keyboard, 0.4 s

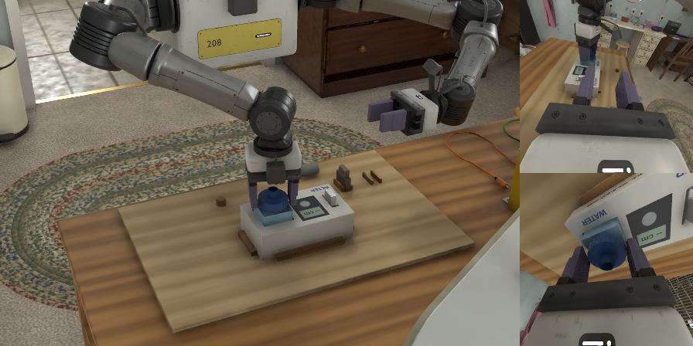R 20 773 1154, 0 100 0, 99 0 13, 61. L 232 689 1307, -92 -1 -39, -39 0 92, 36. Base. Camera 883, 0 53 85, 100 0 0

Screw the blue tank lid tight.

R> q48
